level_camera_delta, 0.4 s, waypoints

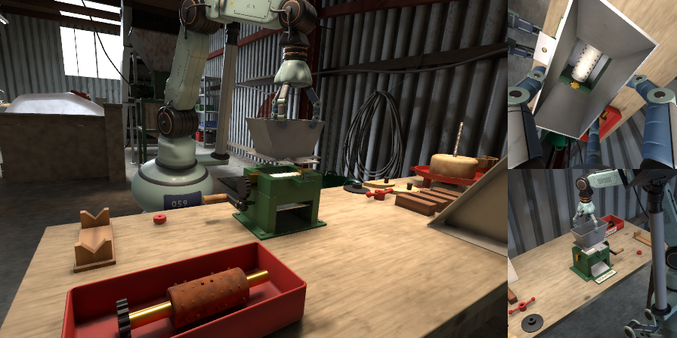R 97 28 695, 1 100 -1, 50 -1 -87, 110, tips 0 -78 146, 49 30 148, -44 30 147. Base. Camera 314, 1 22 97, 100 -5 0

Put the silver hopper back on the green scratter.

R499511498500501500484t498523504i501487499m504482499 B500500500
